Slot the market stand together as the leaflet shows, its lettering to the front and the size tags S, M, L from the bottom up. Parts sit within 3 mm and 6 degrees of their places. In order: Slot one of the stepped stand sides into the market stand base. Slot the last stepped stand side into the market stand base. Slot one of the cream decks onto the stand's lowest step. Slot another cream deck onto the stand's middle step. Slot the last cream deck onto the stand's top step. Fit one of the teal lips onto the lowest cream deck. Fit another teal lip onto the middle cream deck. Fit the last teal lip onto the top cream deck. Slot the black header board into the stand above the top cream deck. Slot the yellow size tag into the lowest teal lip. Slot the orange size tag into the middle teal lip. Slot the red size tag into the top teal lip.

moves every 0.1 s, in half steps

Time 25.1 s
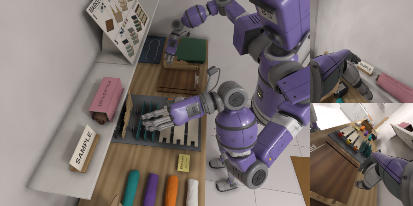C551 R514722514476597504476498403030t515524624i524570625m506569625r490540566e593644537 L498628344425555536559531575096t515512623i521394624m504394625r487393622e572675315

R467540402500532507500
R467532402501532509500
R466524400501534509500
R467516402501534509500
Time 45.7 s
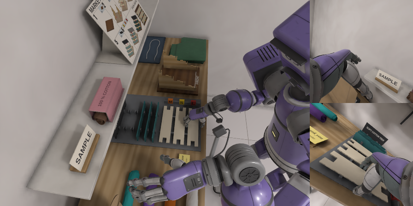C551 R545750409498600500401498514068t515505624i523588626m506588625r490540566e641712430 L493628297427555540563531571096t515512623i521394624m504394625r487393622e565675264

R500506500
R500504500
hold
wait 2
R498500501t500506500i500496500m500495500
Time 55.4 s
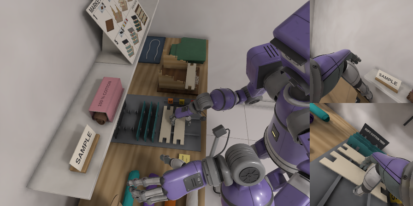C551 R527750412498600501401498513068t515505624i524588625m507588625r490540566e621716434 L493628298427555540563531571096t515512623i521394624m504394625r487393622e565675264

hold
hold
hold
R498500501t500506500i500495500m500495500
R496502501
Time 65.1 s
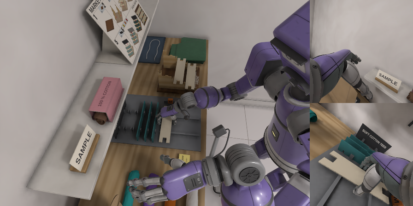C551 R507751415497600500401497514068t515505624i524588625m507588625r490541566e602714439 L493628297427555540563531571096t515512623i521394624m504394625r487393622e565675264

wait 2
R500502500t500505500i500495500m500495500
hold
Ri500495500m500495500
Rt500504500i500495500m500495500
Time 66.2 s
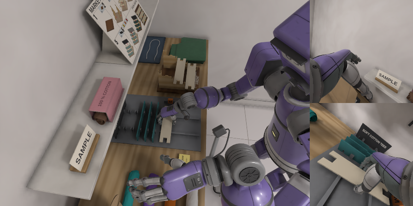C551 R507751415497600500401497514054t515511624i524581626m507580625r490541565e602714439 L493628298427555540563531571096t515512623i521394624m504394625r487393622e565675264

R500498500t501518498i499492499
R501484504t501518498i499490499m499490498r500500497
R503466515t501518498r500500497
R505448537
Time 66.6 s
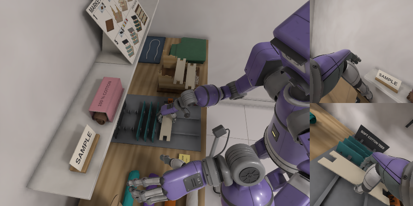C551 R508746417497600500401497513053t515512624i523580625m506580625r490541561e602714440 L493628297427555540563531571096t515512623i521394624m504394625r487393622e565675264

R511438557r500500497
R516428573
R522426578
R523428580m500491498r500501497
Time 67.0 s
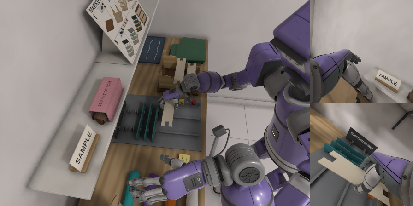C551 R511732432497600500401497514053t515512624i523580625m506580625r490541559e604708451 L493628298427555540563531571096t515512623i521394624m504394625r487393622e565675264

R526432584499502498500
R529436589
R528440591r500501499
R528452594498500501500
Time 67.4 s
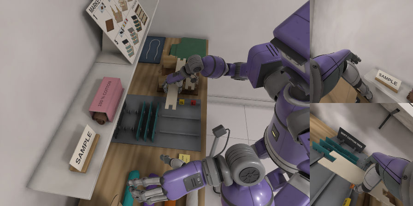C551 R517718451497600499401497514053t515512624i523580625m506580625r490542556e610699462 L493628298427555540563531571096t515512623i521394624m504394625r487393622e565675264

R527460600
R523472605
R515484604499502498500
R507496610
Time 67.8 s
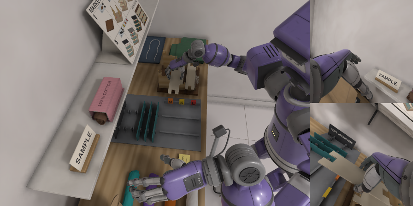C551 R521713473497600498401498515053t515512624i523580625m506580625r490542556e616694467 L493628297427555540563531571096t515512623i521394624m504394625r487393622e565675264

R498506611497502499500
R490514609
R483518609498502501500
R477518603
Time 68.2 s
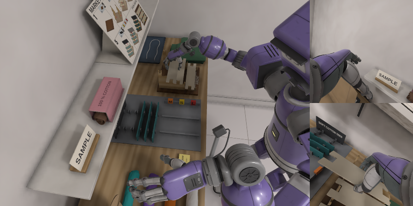C551 R519716495497600496401498516053t515512624i523580625m506580625r490542556e612689471 L493628298427555540563531571096t515512623i521394624m504394625r487393622e565675264

R474518593500502500500
R478514572500502500500
R482510550500502500500
R489504524
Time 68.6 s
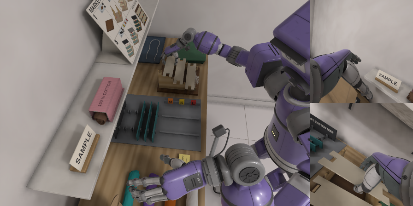C551 R515719509497600495401498517053t515512624i523580625m506580625r490542556e604683474 L493628298427555540563531571096t515512623i521394624m504394625r487393622e565675264

hold
R500500500
hold
Rt500519497r499501500
hold
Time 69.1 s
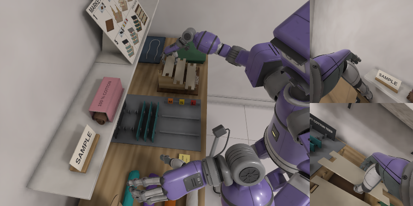C551 R515719509497600495401498517053t515512624i523580625m506580625r490543556e603683474 L493628298427555540563531571096t515512623i521394624m504394625r487393622e565675264

hold
R496500501
R493502500499498503500
R493508500
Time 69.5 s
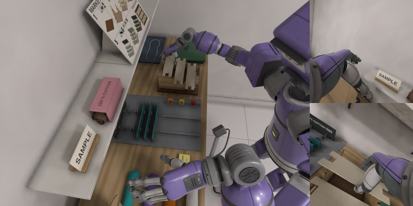C551 R514719510496600495401497516053t514512624i523580625m506580625r489543556e603683474 L493628298427555540563531571096t515512623i521394624m504394625r487393622e565675264

R496514501
R498514504
R501512504
R501508504502500499500
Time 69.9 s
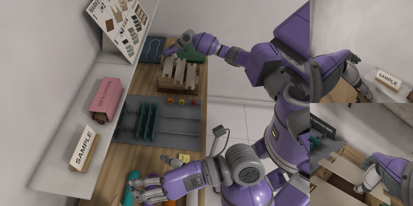C551 R513722510496600495401497516053t514512624i523580625m506580625r489543556e602684473 L493628298427555540563531571096t515512623i521394624m504394625r487393622e565675264

R501506504
R499504503504500499500
R499506498506500498500
R501506497506500498500
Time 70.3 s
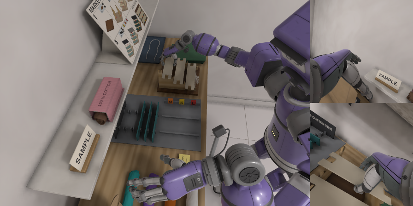C551 R513723511497600498401497516053t515512624i523580625m506580625r489543556e602684473 L493628298427555540563531571096t515512623i521394624m504394625r487393622e565675264

R501506497504500499500
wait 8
Rt501510499i500495499m500495499
Rt500501500i500499500m500499500
Rt500499500i500501500m500501500
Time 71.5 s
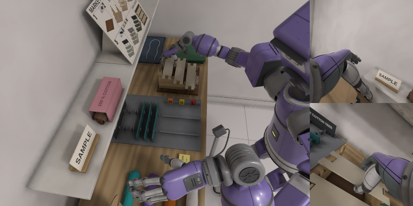C551 R513724510497600500401497516055t515510624i524580625m506580625r489543556e603684473 L493628298427555540563531571096t515512623i521394624m504394625r487393622e565675264

R500498500t500499500i500502500m500502500
Rt500499500i500502500m500502500
R500498500t500498500i500503500m500503500
R500488500t500494500i500506500m500506500r500499503
R500476500t500496500r500499505
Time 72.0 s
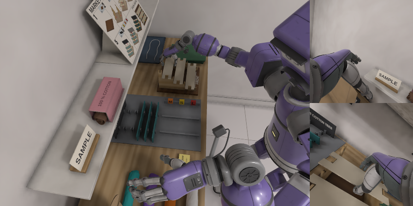C551 R513722510497600500401497516065t515506624i524586625m506586625r489543557e603684473 L493628298427555540563531571096t515512623i521394624m504394625r487393622e565675264

R500460500m500504500r500499505
R500454500r501499505
R500458500r501499504
R500472500r501498504
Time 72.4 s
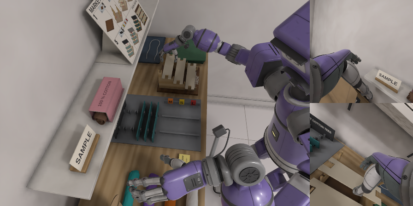C551 R513714510497600500401497516068t515505624i524588625m506588625r490541564e603681475 L493628297427555540563531571096t515512623i521394624m504394625r487393622e565675264

R500484500r500499503
hold
hold
hold
R501500480501500502500t500506500i500494500m500494500
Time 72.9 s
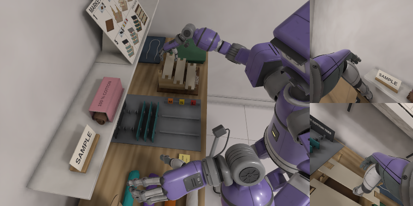C551 R513712510497600500401497516068t515505624i524588625m506588625r490540566e603680476 L493628298427555540563531571096t515512623i521394624m504394625r487393622e565675264

R505498456502500503500t500512500i500489500m500489500
R508496428502500506500t500512500i500488500m500488500
R508496406502498511500t500511500i500488500m500488500
R507502393502498513500t500510500i500493500m500493500
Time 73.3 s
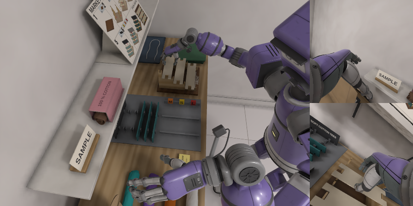C551 R514712497493600502401492515043t515517624i524575625m506575625r490540566e609687472 L493628298427555540563531571096t515512623i521394624m504394625r487393622e565675264

R502508389502498513500t500508500i500495500m500495500
R494516392500500512500t500502500i500496500m500496500e520552458
R486526390499498513500t500499500i500499500m500499500
R478534393500498514500t501504499i500497499m500497499r500500499
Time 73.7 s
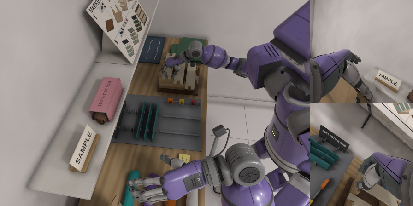C551 R513715474483599503403483515031t515523624i524569625m506570625r490540566e614698464 L493628298427555540563531571096t515512623i521394624m504394625r487393622e565675264

R472536399502498513500t500502500i500499500m500499500r500499500
R466540400502500511500t500504499i500498499m500497499r500500499
R463542400501500509500t501509498i500495499m500495499r500500498
R461540404501498509500t500499500i500501500m500501500r500500501
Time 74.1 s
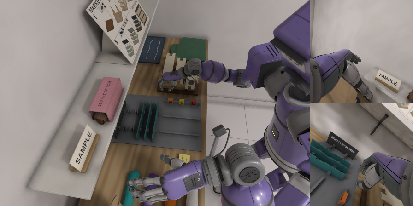C551 R506723453475597504404475514023t515528623i524566624m506566624r490540565e612707453 L493628298427555540563531571096t515512623i521394624m504394625r487393622e565675264

R462538405501498509500t500497501i500502501m500502501r500500501
R461538404501500509500
R462536401501500509500
R461534404500498507500
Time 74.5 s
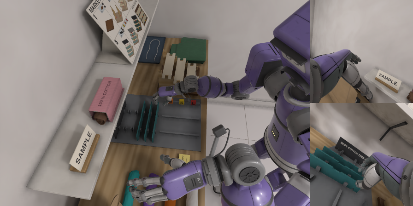C551 R498731433469595505406469514028t515526624i524568625m506568625r490540566e606715438 L493628298427555540563531571096t515512623i521394624m504394625r487393622e565675264

R466532410502498506500
R475524433501500504500
R485518455499500503500
R492510477
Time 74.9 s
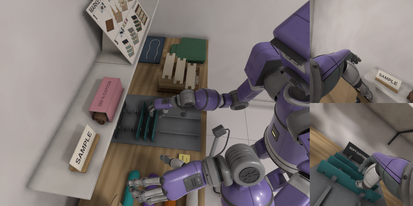C551 R492736418466594505407466513028t515525624i524568625m506568625r490540566e602719426 L493628297427555540563531571096t515512623i521394624m504394625r487393622e565675264

hold
hold
hold
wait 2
R501520502t500503500i500497500m500497500
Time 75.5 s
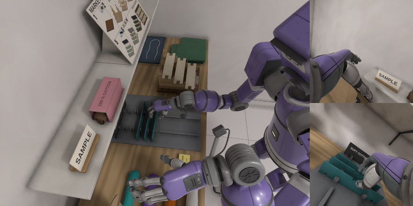C551 R492736417466594505407466513028t515525624i524568625m506568625r490540566e602719426 L493628297427555540563531571096t515512623i521394624m504394625r487393622e565675264

R502538503501500502500t500505500i500495500m500495500
R503542501i500495500m500495500
R502530499t500504500i500495500m500495500
R500518500t500504500i500495500m500495500
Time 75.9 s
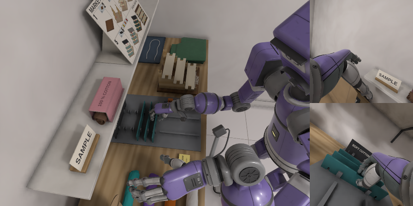C551 R492744417465594505407465513018t515530624i524563625m506563625r490540566e604719425 L493628298427555540563531571096t515512623i521394624m504394625r487393622e565675264

Ri500495500m500495500
Rt500504500i500495500m500495500
Rt500504500i500495500m500495500
Rt500504500i500494500m500494500
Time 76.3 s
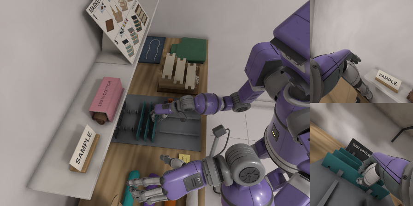C551 R492745417465594505407465513007t515535624i524557626m506557626r490540566e604720424 L493628298427555540563531571096t515512623i521394624m504394625r487393622e565675264

Rt500504500i500499499m500499499
Ri500500499
Rt500506498i499495498m500496498
Rt501511496i498491498m499492497r500500497
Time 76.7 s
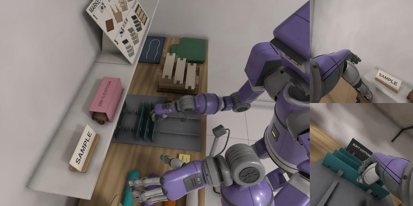C551 R492745417465594505407465513004t516537625i524556625m506556625r490540566e604720425 L493628298427555540563531571096t515512623i521394624m504394625r487393622e565675264

Rt501516494i498489497m499489496
R498494501498500494500r500500497
R498488501498500487500r500500497
R498482501498500482500
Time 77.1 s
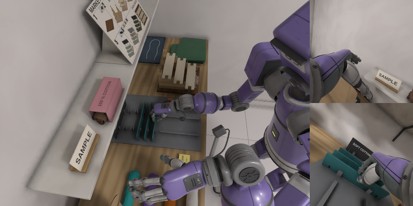C551 R492744417469595504406469513001t515538624i524554626m506554626r490540562e602719425 L493628297427555540563531571096t515512623i521394624m504394625r487393622e565675264

R499478498497500481500t502516494r500500497
R499474498498500482500r500501497
R500472500498500487500
R504468507499500491500r500501497
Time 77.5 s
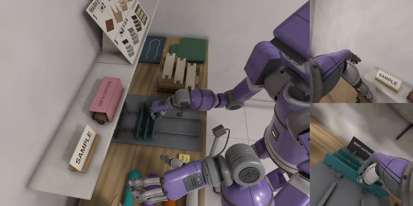C551 R492739417481598503403481513001t515538624i524553626m506554626r490541559e595717427 L493628297427555540563531571096t515512623i521394624m504394625r487393622e565675264

R511464514
R527458530
R544456545500502500500t502517493r500501499
R555452559
